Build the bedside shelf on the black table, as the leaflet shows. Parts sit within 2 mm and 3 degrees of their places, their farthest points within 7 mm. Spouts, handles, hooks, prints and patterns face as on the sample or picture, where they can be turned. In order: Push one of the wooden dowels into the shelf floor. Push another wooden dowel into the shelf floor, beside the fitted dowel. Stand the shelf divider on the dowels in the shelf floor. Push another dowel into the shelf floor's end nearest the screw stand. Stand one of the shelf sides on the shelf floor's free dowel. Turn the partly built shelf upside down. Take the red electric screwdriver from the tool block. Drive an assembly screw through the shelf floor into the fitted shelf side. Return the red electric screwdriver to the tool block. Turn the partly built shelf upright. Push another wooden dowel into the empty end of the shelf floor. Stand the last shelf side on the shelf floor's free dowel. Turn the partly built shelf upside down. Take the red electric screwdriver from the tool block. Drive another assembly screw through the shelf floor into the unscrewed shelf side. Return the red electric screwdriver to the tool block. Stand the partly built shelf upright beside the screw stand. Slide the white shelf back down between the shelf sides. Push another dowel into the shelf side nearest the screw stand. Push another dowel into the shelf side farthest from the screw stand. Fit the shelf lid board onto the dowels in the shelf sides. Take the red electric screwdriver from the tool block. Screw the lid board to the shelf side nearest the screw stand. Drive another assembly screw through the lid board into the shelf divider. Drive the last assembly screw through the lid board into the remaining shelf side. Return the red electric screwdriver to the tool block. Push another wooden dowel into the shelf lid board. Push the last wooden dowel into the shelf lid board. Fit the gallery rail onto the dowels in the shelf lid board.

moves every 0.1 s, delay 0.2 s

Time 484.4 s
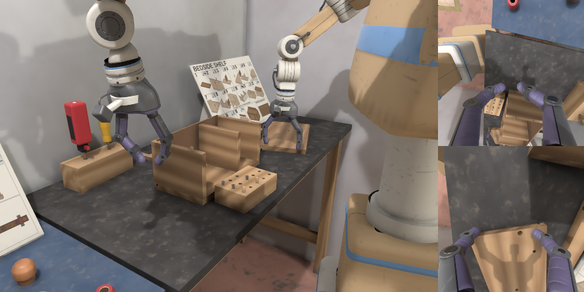C521 R551597517497600502411496546092t500436646i500545650e594488515 L468560391513598516406507534020t500519646i500482647e484475334

Ri500512498
R501496499i500506499
hold
hold
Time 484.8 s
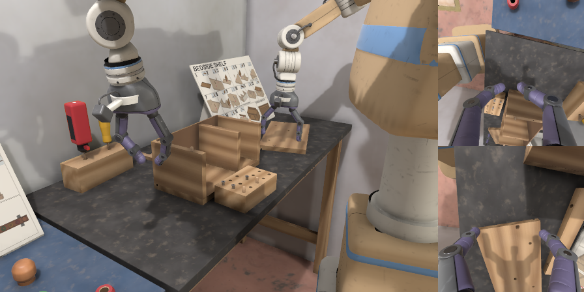C521 R551592517497600502411496546109t500436646i500561647e595486515 L468560391513598516406507534020t500519646i500482647e484475334

R497493496500497500500
R493485493501493500500
R488475489501487499500
R484466485500482499500e488487501
